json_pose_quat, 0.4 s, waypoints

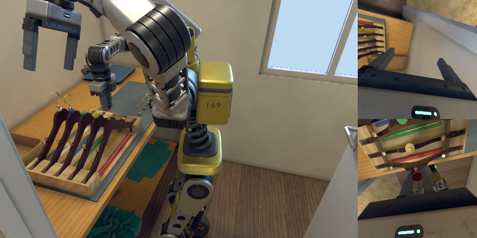R 343 -34 646, 0 -1 -100, -19 -98 1, 23. L 302 306 957, 19 35 -92, 12 92 37, 110. Base. Camera -26 798 1166, 8 -83 -56, -99 -10 0
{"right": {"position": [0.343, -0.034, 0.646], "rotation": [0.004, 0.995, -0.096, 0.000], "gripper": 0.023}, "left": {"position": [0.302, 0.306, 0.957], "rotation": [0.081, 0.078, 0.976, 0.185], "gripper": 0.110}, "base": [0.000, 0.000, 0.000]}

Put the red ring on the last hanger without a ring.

{"right": {"position": [0.343, -0.029, 0.638], "rotation": [0.000, 0.995, -0.097, 0.001], "gripper": 0.000}, "left": {"position": [0.302, 0.305, 0.957]}}
